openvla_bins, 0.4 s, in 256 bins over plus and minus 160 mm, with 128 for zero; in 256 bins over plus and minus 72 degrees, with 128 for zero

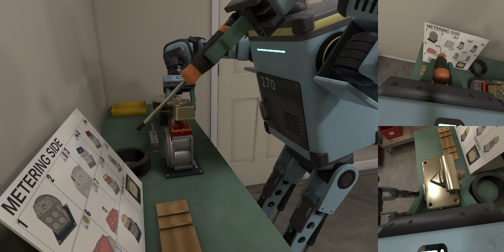R -23 -63 826, 15 92 -38, -98 8 -18, 70. L 34 -113 370, -70 71 10, -21 -33 92, 29. Base. Camera 1276, -3 -94 -35

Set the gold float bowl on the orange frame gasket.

121 144 129 128 128 128 102 128 128 128 128 128 128 26 128 128 128
